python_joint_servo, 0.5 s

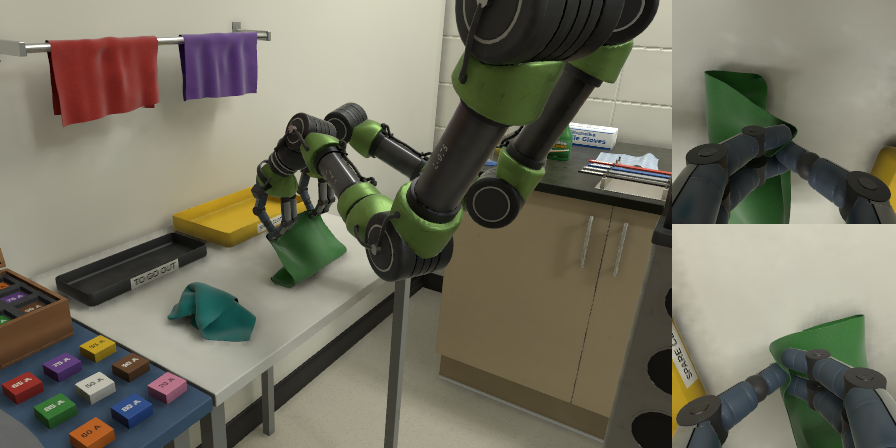R joints -7 17 97 -11 -70 -165, 642 -175 92, 9 0 -100, -99 14 -9, 0, tips 0 -6 143, 12 7 145, -12 6 145. L joints -28 23 88 -24 -72 -148, 627 -16 94, 9 0 -100, 99 8 9, 0, tips 0 2 140, 12 -3 144, -12 -1 143. Torso joints 660. Base. Camera -88 822 549, 52 -77 -37, -83 -56 2
right.servo_j([-0.120, 0.294, 1.698, -0.186, -1.225, -2.884])
right.gripper.move(0.000)
right.move_thumb(0.000, -0.006, 0.143)
right.move_index(0.012, 0.007, 0.145)
right.move_middle(-0.012, 0.006, 0.145)
left.servo_j([-0.490, 0.404, 1.536, -0.411, -1.263, -2.577])
left.gripper.move(0.000)
left.move_thumb(0.000, 0.002, 0.140)
left.move_index(0.012, -0.003, 0.144)
left.move_middle(-0.012, -0.001, 0.143)
torso.move(0.660)
base.move(0.000, 0.000, 0.000)

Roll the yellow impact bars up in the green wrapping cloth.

right.servo_j([-0.112, 0.374, 1.458, -0.184, -1.131, -2.871])
right.move_thumb(0.000, -0.003, 0.142)
right.move_index(0.012, 0.005, 0.144)
right.move_middle(-0.012, 0.004, 0.145)
left.servo_j([-0.456, 0.480, 1.294, -0.379, -1.148, -2.555])
left.move_thumb(0.000, -0.015, 0.129)
left.move_index(0.012, 0.013, 0.135)
left.move_middle(-0.012, 0.012, 0.135)
